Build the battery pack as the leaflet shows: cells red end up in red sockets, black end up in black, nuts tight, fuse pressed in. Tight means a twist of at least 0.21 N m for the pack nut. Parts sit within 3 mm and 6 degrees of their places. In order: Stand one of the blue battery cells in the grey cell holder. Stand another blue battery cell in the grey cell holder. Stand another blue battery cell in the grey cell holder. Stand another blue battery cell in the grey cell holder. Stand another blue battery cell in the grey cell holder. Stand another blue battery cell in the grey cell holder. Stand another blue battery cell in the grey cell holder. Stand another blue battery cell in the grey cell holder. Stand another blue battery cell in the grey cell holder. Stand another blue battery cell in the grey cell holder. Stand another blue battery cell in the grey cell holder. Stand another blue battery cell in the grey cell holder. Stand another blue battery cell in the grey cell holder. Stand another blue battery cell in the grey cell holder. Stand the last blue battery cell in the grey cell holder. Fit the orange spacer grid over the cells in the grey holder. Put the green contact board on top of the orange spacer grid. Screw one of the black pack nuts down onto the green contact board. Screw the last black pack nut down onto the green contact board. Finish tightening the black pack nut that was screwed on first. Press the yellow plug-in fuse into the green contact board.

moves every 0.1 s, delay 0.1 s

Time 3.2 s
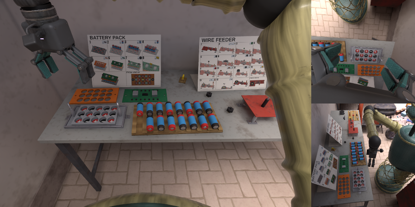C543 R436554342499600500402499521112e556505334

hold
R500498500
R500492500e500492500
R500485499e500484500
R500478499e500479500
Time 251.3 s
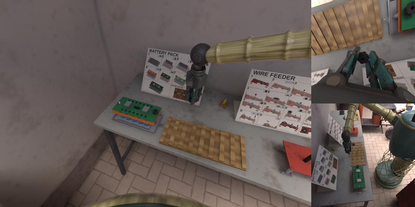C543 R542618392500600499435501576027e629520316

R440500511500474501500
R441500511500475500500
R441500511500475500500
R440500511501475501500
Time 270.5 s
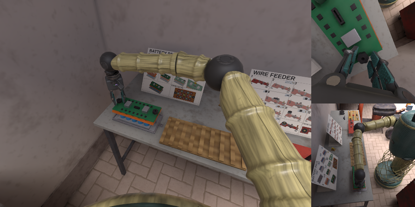C543 R447633406500600500407500464037e553559352

hold
hold
hold
hold
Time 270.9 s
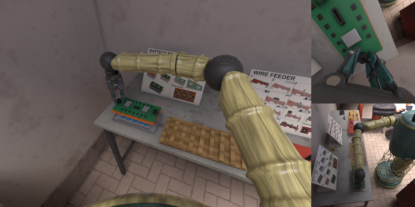C543 R447633406500600500407500464027e553559352

hold
R500500500500504500500
R500500500500522500500
R500500500500540500500
R500500500500549500500
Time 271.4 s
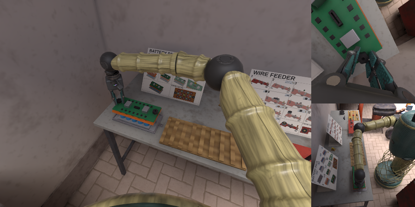C543 R447633406500600500401500486027e553558352

R500500500501551500500
R500499500501551500500
R500499500501550500500e497487498
R500499500501550500500
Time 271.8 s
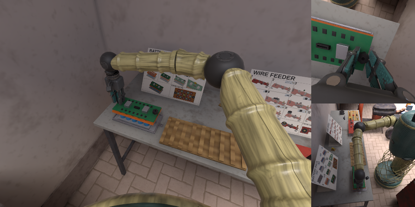C543 R447633406500600500419500559027e552554352

R500499500501551500500
R500499500501551500500
R500499500501550500500
R500499500501550500500
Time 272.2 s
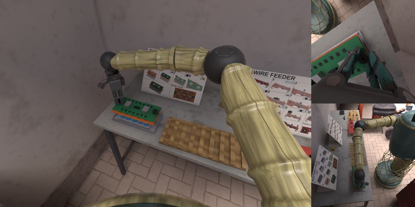C543 R447633406500600499482501598027e550550351

R500499500501551500500
R500499500501552499500
R500499500501552499500
R500499500502552499500
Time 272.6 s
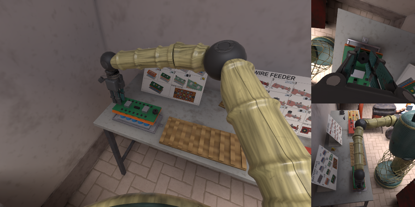C543 R447633406500600499556501583027e549545350

R500499500502553499500e492481495
R500499501501554499500
R500499501501553499500
R501499501501553499500
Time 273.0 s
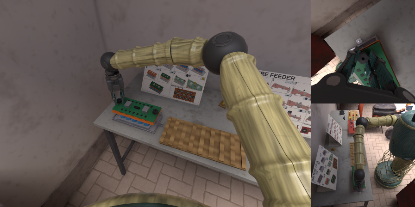C543 R447633406499600499596501527027e547540349

R501499501501553499500
R501499501501553499500
R501499501501553499500e485479492
R501498501501553499500
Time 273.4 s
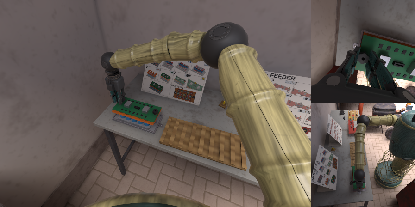C543 R447633406499600500581501441027e542532346

R501498501500553499500
R501498501500554499500
R501498501500554499500
R501498501500543499500
